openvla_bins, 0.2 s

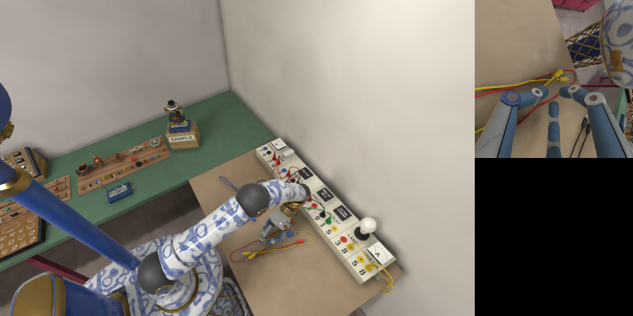R 116 339 996, -52 81 26, -83 -55 8, 21, tips 0 -18 146, 16 10 147, -16 9 146. Base. Camera 1052, -10 -64 -76

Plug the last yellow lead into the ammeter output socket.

139 133 137 130 139 141 37 128 128 128 128 128 128 128 128 128 128 128 128
